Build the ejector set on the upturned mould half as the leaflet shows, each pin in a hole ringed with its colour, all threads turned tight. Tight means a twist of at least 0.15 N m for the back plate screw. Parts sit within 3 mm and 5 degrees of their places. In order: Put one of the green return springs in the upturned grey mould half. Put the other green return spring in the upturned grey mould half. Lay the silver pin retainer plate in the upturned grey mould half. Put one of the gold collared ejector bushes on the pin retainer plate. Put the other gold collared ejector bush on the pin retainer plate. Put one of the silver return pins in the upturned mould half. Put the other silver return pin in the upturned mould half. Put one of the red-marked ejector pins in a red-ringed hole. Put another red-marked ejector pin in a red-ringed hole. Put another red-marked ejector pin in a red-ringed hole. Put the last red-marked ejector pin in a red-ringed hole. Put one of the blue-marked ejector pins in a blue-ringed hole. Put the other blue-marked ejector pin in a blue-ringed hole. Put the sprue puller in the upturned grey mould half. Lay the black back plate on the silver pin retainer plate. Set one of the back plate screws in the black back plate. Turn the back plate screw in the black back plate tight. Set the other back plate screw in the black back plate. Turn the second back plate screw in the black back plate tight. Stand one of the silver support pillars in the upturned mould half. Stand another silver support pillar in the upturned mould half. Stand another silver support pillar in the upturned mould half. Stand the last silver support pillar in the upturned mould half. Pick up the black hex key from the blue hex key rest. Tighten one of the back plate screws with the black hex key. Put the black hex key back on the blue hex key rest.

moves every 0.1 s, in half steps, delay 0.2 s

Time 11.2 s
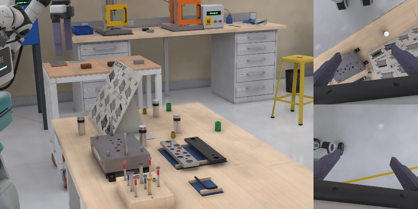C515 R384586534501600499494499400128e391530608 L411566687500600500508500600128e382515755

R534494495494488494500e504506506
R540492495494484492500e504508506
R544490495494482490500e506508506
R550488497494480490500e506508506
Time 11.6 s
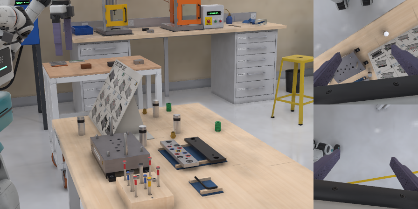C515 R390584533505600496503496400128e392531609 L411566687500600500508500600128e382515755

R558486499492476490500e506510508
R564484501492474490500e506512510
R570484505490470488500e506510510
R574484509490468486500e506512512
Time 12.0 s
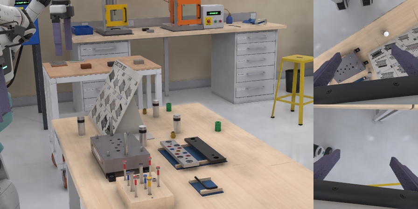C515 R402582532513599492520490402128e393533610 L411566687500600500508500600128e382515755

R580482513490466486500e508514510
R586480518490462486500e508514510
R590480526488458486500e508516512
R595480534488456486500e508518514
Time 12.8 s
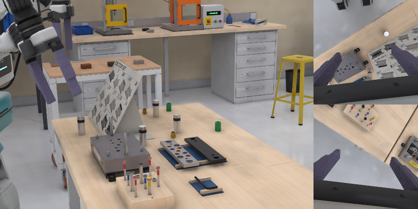C515 R441574544538592493567467434128e397540615 L411566687500600500508500600128e382515755

R600490592490440482500e508524518
R596492604490438482500e508524518
R590496616492436482500e508524518
R582500631492432482500e508526518
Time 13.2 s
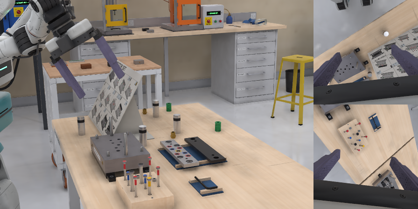C515 R466570566551586507585452478128e399546620 L411566687500600500508500600128e382515755

R570502637492430482500e506528518
R548502605486444486500e508530512
R519498534478476496500e506528506
R497492470472502503500e506522496
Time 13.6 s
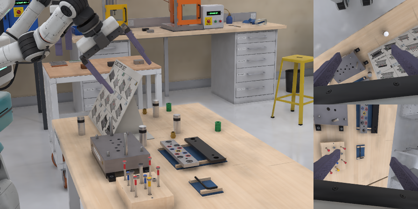C515 R480571591552581525580443520128e400550623 L411566687500600500508500600128e382515755

R489486444470514505500e504520492
R487484446468516505500e506518492
R485482450466516505500e506520494
R485478454464516505500e506522494
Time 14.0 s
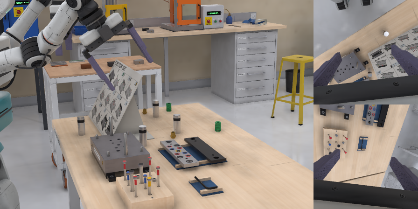C515 R479568585550586503581452532128e402556622 L411566687500600500508500600128e382515755

R485476458464516507500e504520492
R485476464464514507500e502522496
R485476470462514505500e506526494
R488472476460514505500e504528496
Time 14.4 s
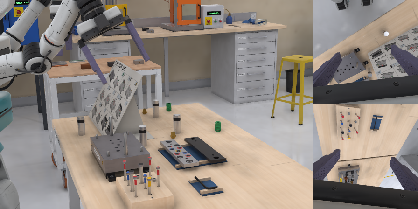C515 R476564576546586476587463534128e403560621 L411566687500600500508500600128e382515755

R490472482460514505500e504526494
R490472490460514505500e504524494
R492474496458512507500e502528492
R494474504458510505500e502530496
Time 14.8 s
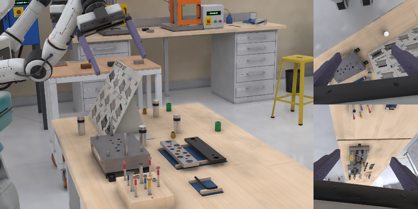C515 R473557571538573443592478533128e404567620 L411566687500600500508500600128e382515755

R494476512458510505500e502530494
R496478518456508505500e502530496
R498482524456508505500e500532494
R501488534454506505500e502532494
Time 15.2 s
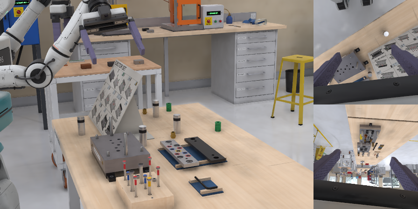C515 R472551574530551419595493531128e404574619 L411566687500600500508500600128e382514755

R505492540454506505500e498532496
R505494544454504503500e496534492
R496492524452506505500e498534476
R475468470450514505500e497530440
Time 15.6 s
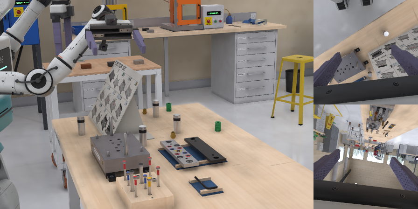C515 R473549581525524406596505527128e404579618 L411566687500600500508500600128e382515755

R453446419452522503500e494520404
R438440403454526505500e486514388
R434444413456526509500e478510390
R435452429456526511500e468508393
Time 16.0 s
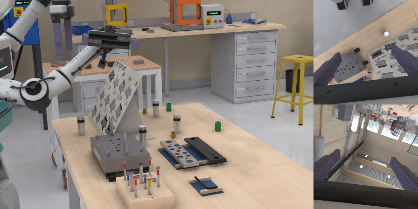C515 R464539569510484402598516508128e402586599 L411566687500600500508500600128e382515755

R435462439456526515500e460504393
R437474447458528517500e452502399
R439484453458528521500e446502405
R441492461460526523500e436500407
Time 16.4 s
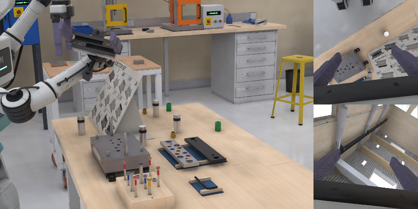C515 R451531557497456410596524485128e397588580 L411566687500600500508500600128e382515755

R448484477452522521500e430496413
R466450525428506509500e433488425
R492432584410486504500e443484443
R514444628404476510500e451486457
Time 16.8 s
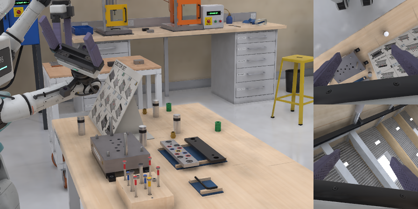C515 R439527551492425434587527459128e383588559 L411566687500600500508500600128e382515755

R539474639404474524500
R566504617417480540500
R585528580431488551500e449464465
R577546567433496551500e447460467
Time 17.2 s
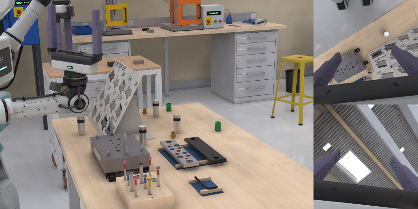C515 R445518577510400499592510463128e371584548 L411566687500600500508500600128e382515755

R545558565431500537500
R519564562432504525500
R513572548436508519500
R517584528440512519500
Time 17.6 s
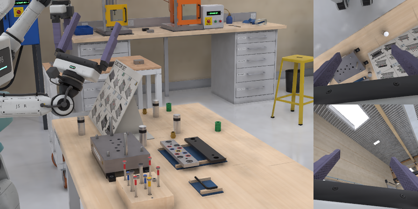C515 R457529592539421547588518457128e360577541 L411566687500600500508500600128e382515755

R518588510442514517500
R508574508446512509500
R488544522450504495500e484494494
R469516545452492481500e496496498
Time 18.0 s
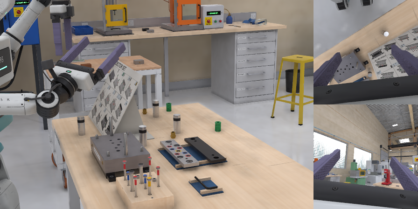C515 R460548597553454571582506443128e352573538 L411566687500600500508500600128e382515755

R457506555451486473500e502494500
R455512555451484473500e508492502
R459522547452484475500e508492502
R467528535452484477500e510490504
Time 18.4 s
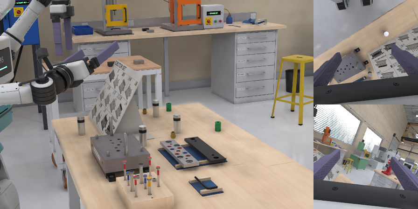C515 R453552607543476587583472451128e350571537 L411566687500600500508500600128e382515755

R472534523454488479500e512488504
R480536512454490479500e510490504
R486538504454492481500e510490504
R494538494456496485500e506496502
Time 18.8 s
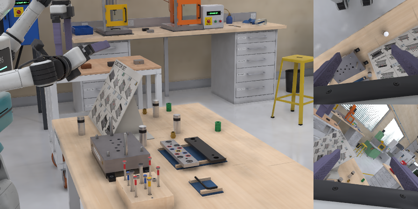C515 R446559614532503595579444475128e351569538 L411566687500600500508500600128e382515755

R500538486456498485500e504496502
R502544482456498489500
R504552484456498495500
R504562486452496501500
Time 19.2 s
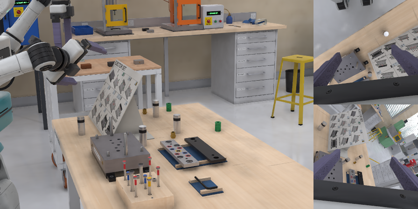C515 R445567612531531590571430500128e353568538 L411566687500600500508500600128e382514755

R502572486450494507500
R500574478448496511500
R499568468448498511500
R501556460450500509500e520468516
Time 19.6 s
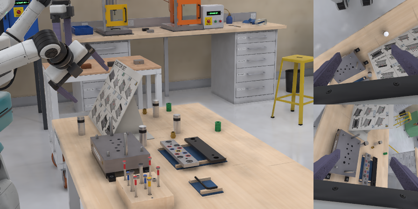C515 R446582608527562574572436528128e357564541 L411566687500600500508500600128e382515755

R503546452450504509500e520464518
R503534446452506507500e518466518
R505524442454506505500e514470516
R505514438456508505500e512470516
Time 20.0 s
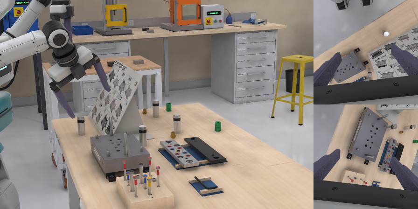C515 R446593598522587544576456548128e363557544 L411566687500600500508500600128e382515755

R505504438458510503500e512470516
R505496440460510501500e510472516
R503490442462510501500e508472516
R503484444466510501500
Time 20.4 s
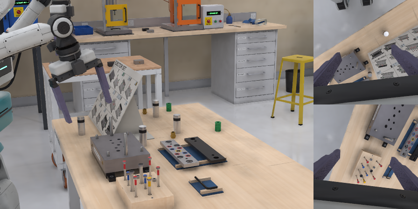C515 R447595583522597508581477554128e366549549 L411566687500600500508500600128e382515755

R503480446468510501500
R501476450470510499500
R501474456472510497500
R501474460476510496500
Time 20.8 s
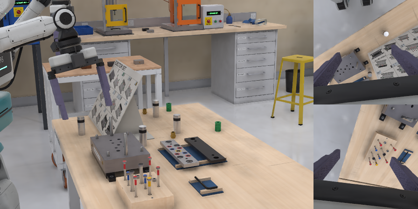C515 R448592572522596485584489553128e367545551 L411566687500600500508500600128e382515755

R499476464478510498500e500480512
R499476470480508498500e500480512
R498478474484506498500e500486508
R498480478488506498500
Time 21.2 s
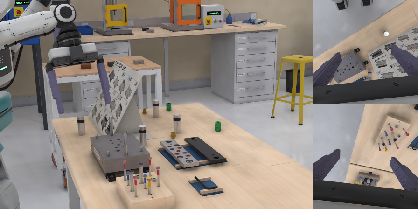C515 R448586564522591466588497547128e368541553 L411566687500600500508500600128e382515755

R500484484490504498500
R500488488492504498500
R500492492494502498500
R500496496
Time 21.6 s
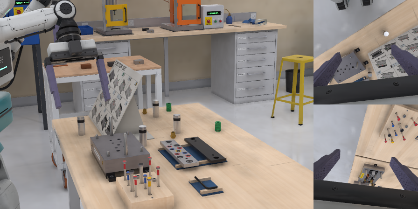C515 R448582559522588457590499544128e368539555 L411566687500600500508500600128e382515755

hold
hold
hold
R500500500 B507500500
B520500500
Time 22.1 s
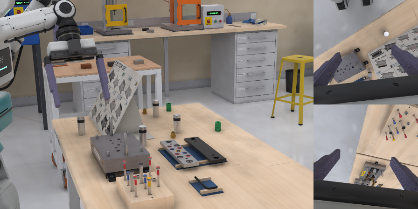C515 R448581558522587455590500544128e367538555 L411566687500600500508500600128e382515755

B535500500
B546500500
B552500500
B553500500
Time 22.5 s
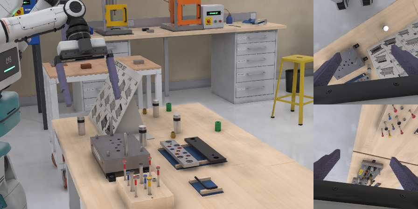C515 R458581558522587455590499544128e375538554 L422566686500600500508500600128e390515754

B547500500
B537500500
B522500500
hold
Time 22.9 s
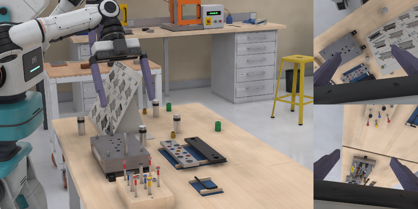C515 R483582556522587455590500544128e402538552 L446566685500600500508500600128e417515752

B499500506
B498500516
B499500527
R504502502 L504502502 B500500537
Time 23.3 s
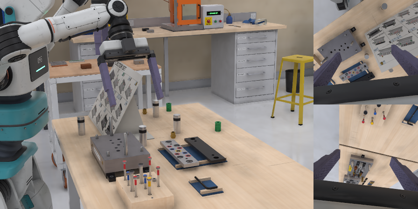C515 R485581557523587456589499545128e405538553 L447566686500600500506500600128e418515752

R502500504 L500500502 B501500545
B501500553
L500500502 B501500560
B500500566
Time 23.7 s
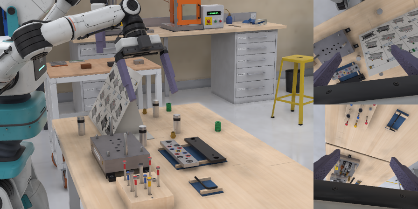C515 R501581578529587459582500557128e422538562 L444566699500600500492500600128e405515761

B500500571
B500500574
R500500502 B500500577
B500500578
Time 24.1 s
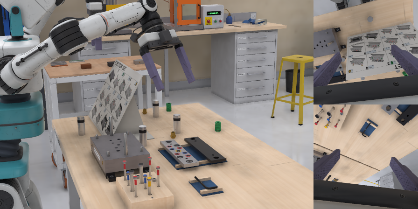C515 R515581607536587465570500572128e438538574 L437566715500600500473500596128e389515768

B500500578
B500500576
B500500573
R500500498500500500500 B500500568
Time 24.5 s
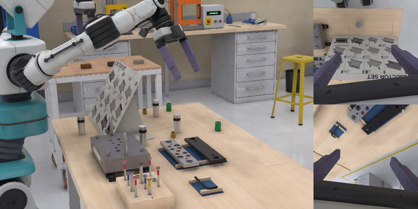C515 R526581647543587475551500586128e459538597 L423566734500600500451500587128e365515773

B500500563
B500500557
B500500549
B500500540
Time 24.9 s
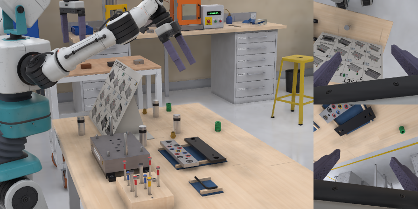C515 R527581683547587484532500595128e472538621 L409566746500600500434500575128e342515773

R502500498 B500500531
B500500522
B500500512
R500500496 L502500498
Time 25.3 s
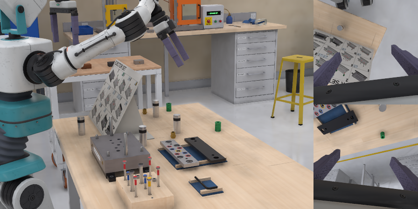C515 R524581703549587490521500598128e478538636 L399566752500600500426500567128e329515770

hold
hold
hold
hold
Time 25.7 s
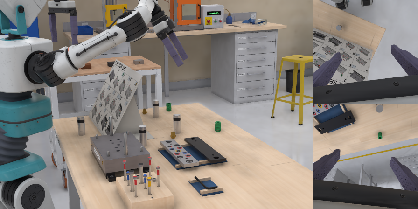C515 R524581704549587491519500598128e479538638 L399566752500600500425500566128e327515769

R512518504500496500486
R528536509500490500461
R542556515500484500500
R550568519500480500460
